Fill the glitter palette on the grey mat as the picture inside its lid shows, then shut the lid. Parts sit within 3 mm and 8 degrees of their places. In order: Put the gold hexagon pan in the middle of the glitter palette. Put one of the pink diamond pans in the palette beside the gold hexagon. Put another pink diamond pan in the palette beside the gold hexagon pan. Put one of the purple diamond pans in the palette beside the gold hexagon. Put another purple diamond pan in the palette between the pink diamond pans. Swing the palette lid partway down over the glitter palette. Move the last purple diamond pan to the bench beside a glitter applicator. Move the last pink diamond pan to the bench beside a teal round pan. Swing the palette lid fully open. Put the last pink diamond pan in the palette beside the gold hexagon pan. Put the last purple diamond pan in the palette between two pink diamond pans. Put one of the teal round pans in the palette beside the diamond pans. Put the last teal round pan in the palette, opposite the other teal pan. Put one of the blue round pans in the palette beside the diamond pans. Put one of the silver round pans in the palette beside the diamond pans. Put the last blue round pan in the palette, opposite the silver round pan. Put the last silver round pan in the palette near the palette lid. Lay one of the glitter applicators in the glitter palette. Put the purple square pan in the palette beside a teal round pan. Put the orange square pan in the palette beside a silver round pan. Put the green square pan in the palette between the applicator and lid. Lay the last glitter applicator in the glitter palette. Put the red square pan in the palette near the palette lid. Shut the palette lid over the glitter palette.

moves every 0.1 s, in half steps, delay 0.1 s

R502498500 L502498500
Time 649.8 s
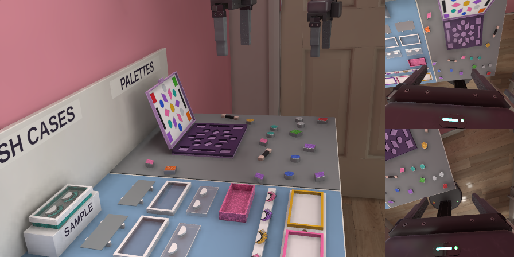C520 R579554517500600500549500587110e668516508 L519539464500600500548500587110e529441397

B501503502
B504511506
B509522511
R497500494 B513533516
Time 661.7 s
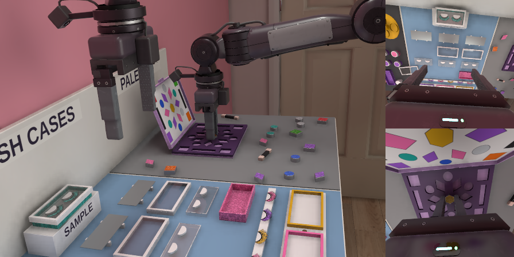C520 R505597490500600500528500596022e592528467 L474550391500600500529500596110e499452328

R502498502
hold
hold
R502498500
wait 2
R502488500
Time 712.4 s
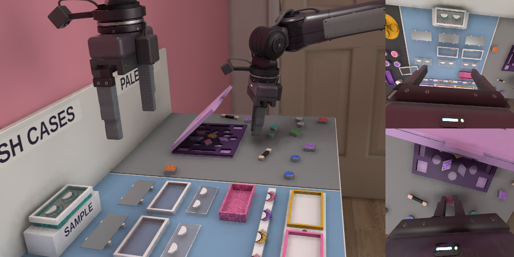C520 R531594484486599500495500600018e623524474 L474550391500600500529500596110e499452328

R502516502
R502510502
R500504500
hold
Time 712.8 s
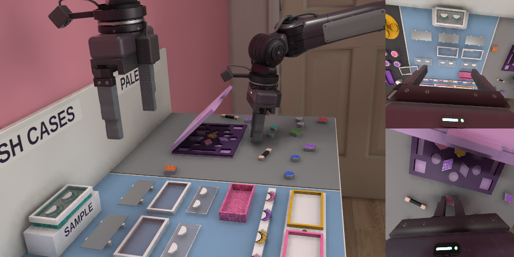C520 R531598484486599500495500600018e623524477 L475550391500600500529500596110e499452328

hold
hold
R504500499500500500511
hold
hold
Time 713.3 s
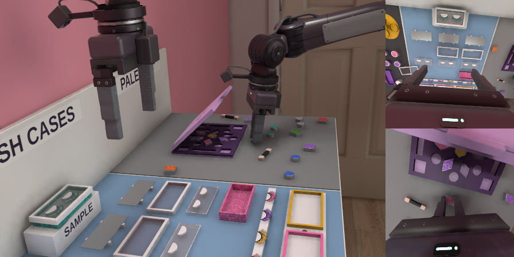C520 R531598484486599500495500600018e623524477 L474550391500600500528500596110e499452328

hold
hold
hold
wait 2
R500488500
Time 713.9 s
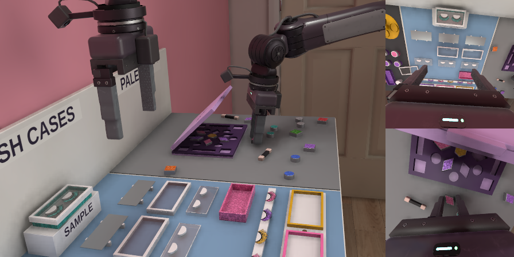C520 R531599484486599500495500600029e623524477 L474550391500600500529500596110e499452328

R498476500500504502500
R480462503499514510500
R461450509502526518500
R449432511503534520500
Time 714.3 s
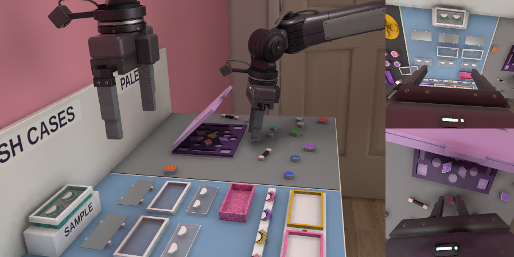C520 R529594484483599500500500600029e624524475 L474550391500600500529500596110e499452328

R447422511503534520500
R459438510502528518500
R478464505502520514500
R492484503501512508500
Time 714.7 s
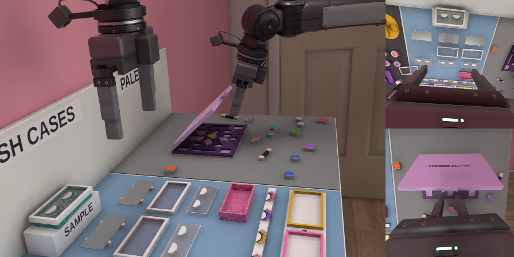C520 R518579486470595508523499597029e623524475 L474550391500600500528500596110e499452328

hold
hold
hold
hold
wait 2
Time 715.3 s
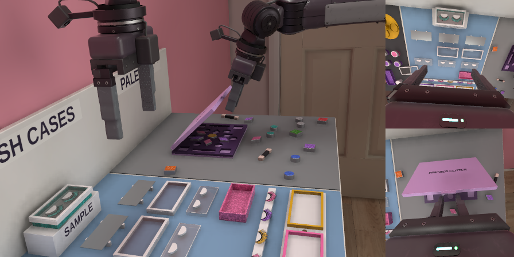C520 R517578487468594510528500596029e624523477 L474550391500600500528500596110e499452328

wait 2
R490496503
R477492507
R469480510
R467466510
